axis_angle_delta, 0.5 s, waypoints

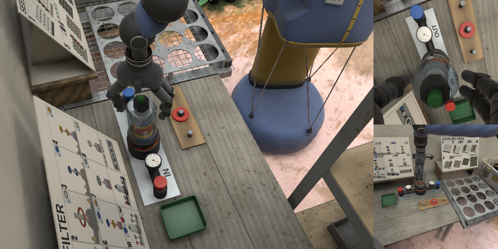R 666 -765 206, 0 0 -100, 11 99 0, 90, tips 0 -57 177, 15 56 178, -15 55 179. Base. Camera 1248 -737 981, -56 9 -82, 7 100 7

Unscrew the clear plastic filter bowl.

position: 0.0 0.0 -0.1; rotation: 0.00 0.01 -1.00 55.0; gripper: 9.0; thumb: 0.0 0.0 0.0; index: 0.0 0.0 0.0; middle: 0.0 0.0 0.0
base: 0.0 0.0 0.0
